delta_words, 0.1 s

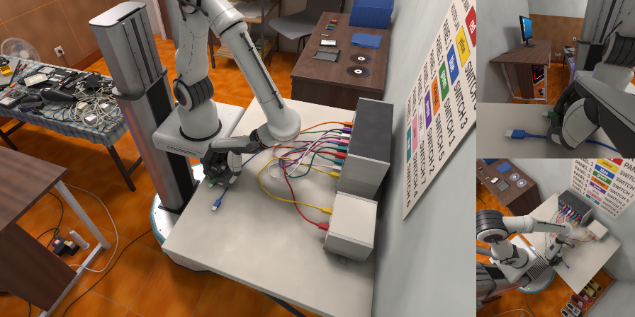R -111 697 556, -37 85 -37, -77 -6 64, 0, tips 25 52 155, 26 81 157, 9 61 102, -14 58 91, -30 56 82. Base. Camera 698, -4 73 68, 100 5 0

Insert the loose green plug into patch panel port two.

R up 2t502513494i502487493m500500495r500500496l501501496 B500500500
